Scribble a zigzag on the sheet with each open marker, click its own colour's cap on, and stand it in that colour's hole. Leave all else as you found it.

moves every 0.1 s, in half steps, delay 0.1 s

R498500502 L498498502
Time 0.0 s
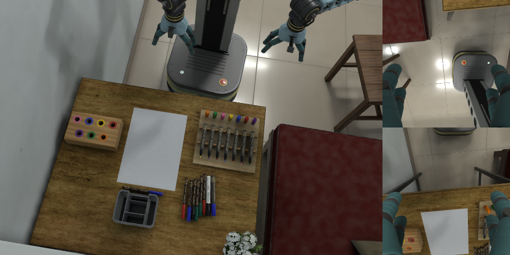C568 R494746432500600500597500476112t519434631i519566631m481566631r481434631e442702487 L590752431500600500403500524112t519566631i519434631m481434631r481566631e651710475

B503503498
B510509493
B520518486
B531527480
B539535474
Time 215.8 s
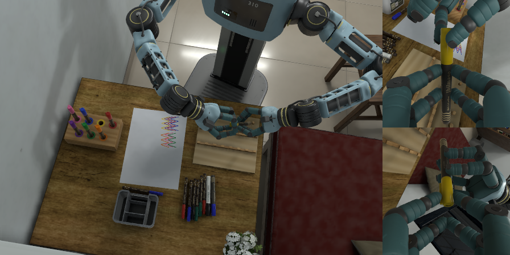C568 R542752356583553483554430547010t519488629i519514631m481505627r481496627e469731437 L552765365419559508486468594007t519511629i519489630m481489630r481512630e662732400

L499500503t500479488i500533478m500533478r500467478
R494496502 L497500503t499500500i500501500m500500499r500499500
R492496502 L495500504t500502500i500498500m500498500r500502500
R492496502 L495500504t500504500i500496500m500496500r500504500
R493498504 L495500504
R493498504 L497498503
R489498505 L507492502t500499500
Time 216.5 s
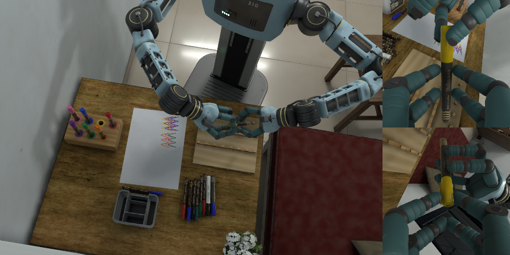C568 R541752356583553483554430547010t520488628i519514631m481505627r481496627e468731437 L551765365419559508486468594014t519515629i519485631m481485631r481515631e661733400

R479494507501502502500 L521484500t500499500i500498500m500498500r500502500
R455488510499506504500 L537476499501496497500t500501501i500497500m500497500r500502500
R427478514499512511500e455476529 L547470498503492495500t500503501r500502500
R402472520499520517500e440462544 L547472498505486490500t500503501i500498500r500502500
R388466524499528525500 L541476498507482487500
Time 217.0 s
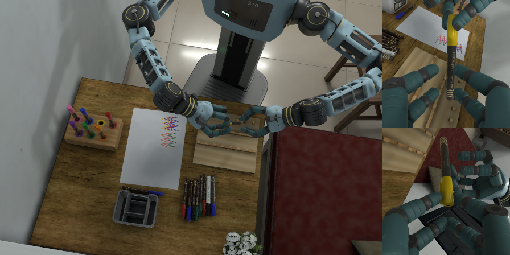C568 R534750357581555480557432545010t520488628i519514631m481505627r481496627e464730440 L556762365420559507484467593018t519517630i519482631m481482631r481518631e664730403

R382464524498534528500 L535482498507478487500t500502501
R380464525499536532500 L533484498508476485500i500499500m500499500
R380464525499536532500e453444565 L533484498508476485500
R380464525499536532500 L532484496508476485500
R382464524499536532500 L530484497508478485500
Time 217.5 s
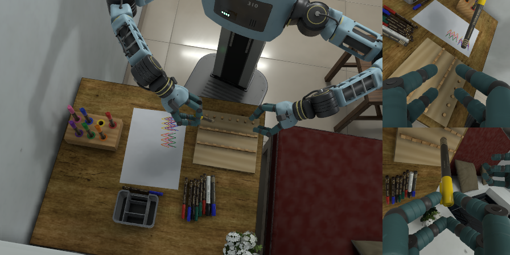C568 R510744360562569463578446530010t520488628i519514631m481505627r481496627e451719453 L564758364425566498467465587023t519520631i519481631m481481631r481519631e668727409

R382464524499536532500 L530484497508476485500
R382464524499536532500 L531484499508476485500
R382464524497538532500e484460549 L531486499508476485500
R382464524497538532500e488462543 L533484498506478486500
R382464524497538532500e492464540 L532484496508476485500
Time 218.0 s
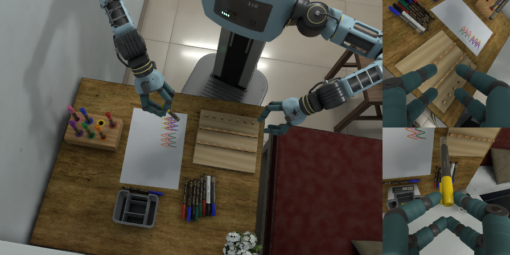C568 R484737364534579449593465508010t520488628i519514631m481505627r481496627e445710465 L571755363434574490449464578023t519520631i519481631m481480631r481519631e669725412

R383464522499536532500e496470533 L532484496508476485500
R381466522499536532500e498474528 L530484497508476485500
R379470521500532527500e497482524 L530486497508478485500
R375476522499526523500e494492523 L529486497506478486500
R371484523500518515500e492500521 L525488499505482488500
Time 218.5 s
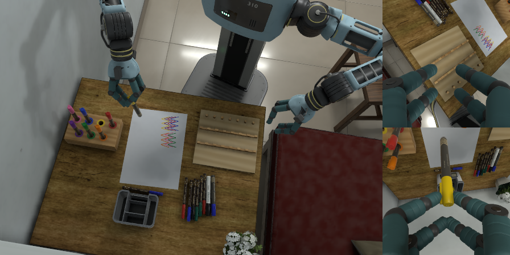C568 R461730368505582443598484486010t520488628i519514631m481505627r481496627e443704473 L577753361443581485434466567023t519520631i519481631m481480631r481519631e670724413

R369494524500510508500 L519492500503486491500
R377508523 L511494501
R391522521
R423550516
R455576510
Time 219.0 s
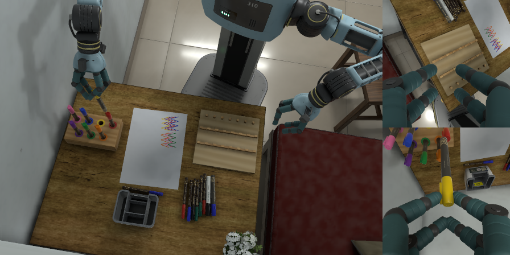C568 R432729372493582443597492476010t520488628i519514631m481505627r481496627e441707477 L582751361450585482425469558023t519520631i519481631m481480631r481519631e670724413

R483598505
R495604504e488534514
R501596502e492528513
R501582502
R501558504
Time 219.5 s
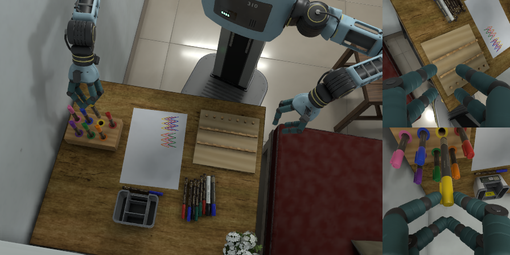C568 R426748373492582443597492476010t520488628i519514631m481505627r481496627e438714480 L582751361451585482425469559023t519520631i519481631m481480631r481519631e670724413

R501536504t498536473i501449445
hold
Ri501449445
Rt501536473i501449445
hold
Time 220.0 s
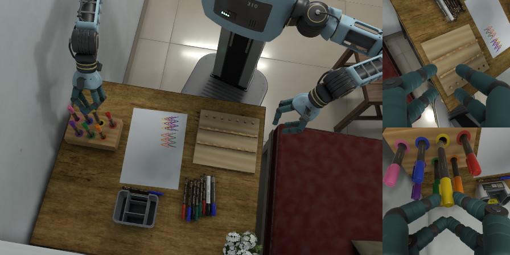C568 R426756373492582443597492476010t517488628i519514631m481505627r481496627e437716481 L582751361451585482425469559023t519520631i519481631m481480631r481519631e670724413

hold
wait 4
R503498501
hold
hold
hold
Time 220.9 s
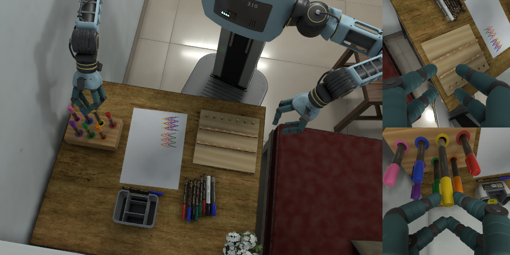C568 R427756373492582443597492476010t518488628i519514631m481505627r481496627e437716481 L582751361451585482425469559023t519520631i519481631m481480631r481519631e670724413

R502500499
R502504499
R504508499
R504512499 L503500501
R502514499
R501512502
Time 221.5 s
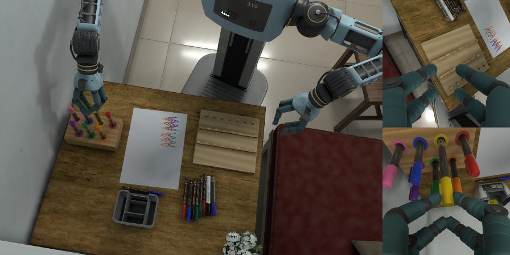C568 R427757372492582443597492476010t518488628i519514631m481505627r481496627e437717480 L582751361451585482425469559023t519520631i519481631m481480631r481519631e670724413

R501508502
hold
hold
hold
R501504502
R499510503
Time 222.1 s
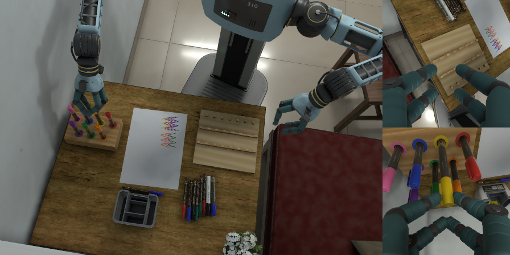C568 R427759372492582443597492476010t518488628i519514631m481505627r481496627e437717480 L582751361451585482425469559023t519520631i519481631m481480631r481519631e670724413

R499524504
R497532505497500499500
R497536505
R497534505
R499524503499500498500
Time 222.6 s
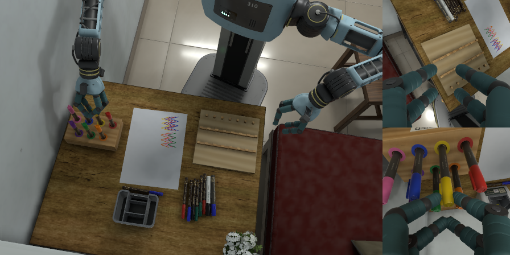C568 R427764373493581442597492476010t518488628i519514631m481505627r481496627e437719481 L582751361451585482425469559023t519520631i519481631m481480631r481519631e670724413

R501516502
R501508502
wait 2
Rt500529481i500455462m500465468r500535468
Rt500511495i500481491m500486492r500514492
Rt500499500i500501500m500501500r500499500
Rt500497500i500503500m500503500r500497500
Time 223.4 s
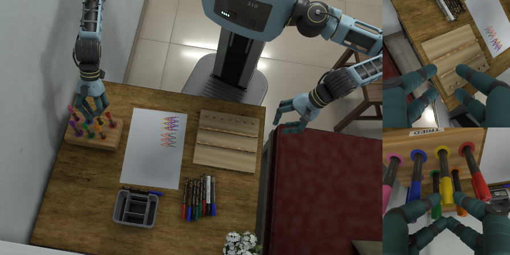C568 R427767373493581442597491476011t518487629i519514631m481505627r481496627e437721481 L582751361451585482425469559023t519520631i519481631m481480631r481519631e670724413

Rt500496500i500503500m500503500r500497500
hold
hold
Rt500500501i500502500m500507502r500493502
R501496502t500498502i500502500m500509503r500490503
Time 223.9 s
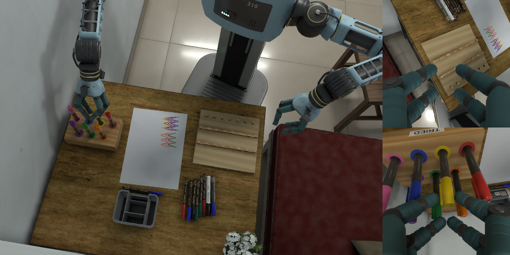C568 R427767373493581442597491476019t518483629i519518631m481509627r481492627e437721481 L582751361451585482425469559023t519520631i519481631m481480631r481519631e670724413

R501490502m500509503r500490503
R501478502t501497501m500507502r500493502
R500462508i500501500r500496501
R503448516r500497501e500480515
R506442538
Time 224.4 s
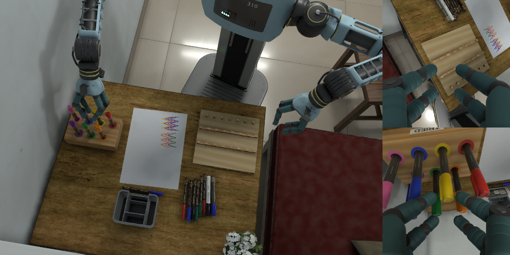C568 R427765373493581442597491476024t519480631i519520631m481519631r481482631e437720481 L582751361451585482425469559023t519520631i519481631m481480631r481519631e670724413

R508442560
R511446582r500499500
R511452591
R510462581
R508472560
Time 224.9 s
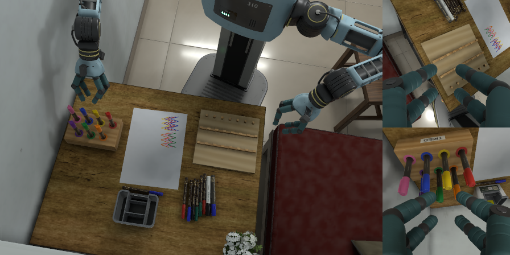C568 R428753385493581442597491476025t519480631i519521631m481520631r481480631e435718493 L582751361451585482425469559023t519520631i519481631m481480631r481519631e670724413

R507484536m500501500
hold
hold
hold
R501500502
